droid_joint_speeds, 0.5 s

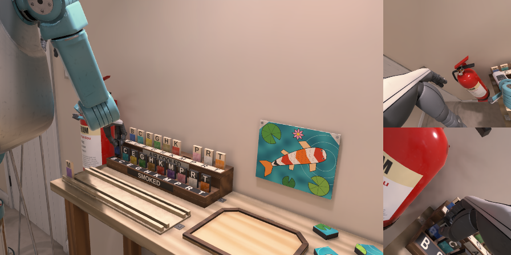R joints 18 13 -36 81 -25 -70 72, 499 -222 93, 14 -13 -98, 84 -50 19, 4, tips 16 37 124, 21 56 125, 5 55 126. L joints 120 9 -107 111 76 -76 105, 409 -20 442, 0 0 -100, -100 0 0, 96, tips 15 12 123, 21 -106 124, 4 -106 125. Torso joints 540. Base. Camera -699 -619 489, 96 8 -26, 9 -100 3

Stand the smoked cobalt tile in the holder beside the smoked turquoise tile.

[0.00, -0.02, -0.01, -0.10, -0.03, 0.08, 0.04, 1.00, 0.000, 0.000, 0.000, 0.000, 0.000, 0.000, 0.000, 0.000, 0.000, 0.00, 0.00, 0.00, 0.00, 0.00, 0.00, 0.00, 0.00, 0.000, 0.000, 0.000, 0.000, 0.000, 0.000, 0.000, 0.000, 0.000, 0.000, 0.000, 0.000, 0.000]
